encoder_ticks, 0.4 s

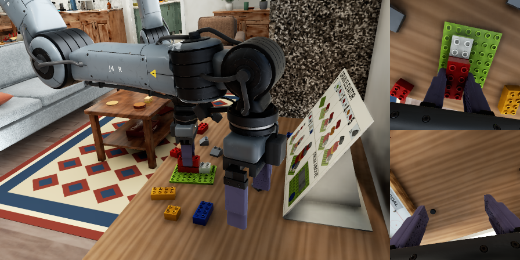R joints 30 0 0 66 -4 -96 4, 600 -240 958, 0 0 -100, 0 100 0, 94. L joints -5 11 -35 91 -35 -79 -90, 291 68 797, 0 0 -100, 35 -94 0, 30. Torso joints 592. Base. Camera 743 -628 1266, -48 78 -41, 86 50 -5
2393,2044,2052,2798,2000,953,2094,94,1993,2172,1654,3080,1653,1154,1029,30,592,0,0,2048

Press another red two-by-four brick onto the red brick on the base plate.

2393,2045,2052,2799,2000,952,2094,94,2002,2181,1634,3061,1667,1176,1034,0,592,0,0,2048
